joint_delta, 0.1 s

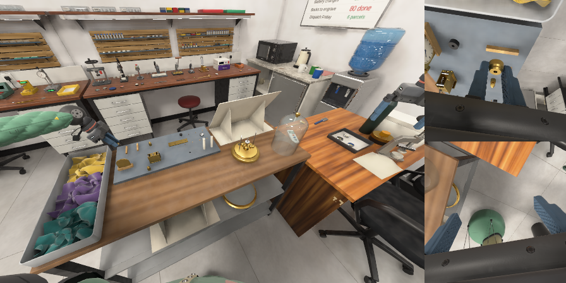R joints 98 85 -82 108 -85 104 -133, 618 -623 323, 1 0 -100, -40 -91 0, 110. L joints 101 84 -114 103 -69 62 -58, 675 564 93, 16 -42 -89, 93 36 0, 21. Torso joints 686. Base. Head 4 41. Camera 143 6 603, 75 5 -66, 7 -100 0

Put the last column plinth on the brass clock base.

L502493511526487499540492 B500500500
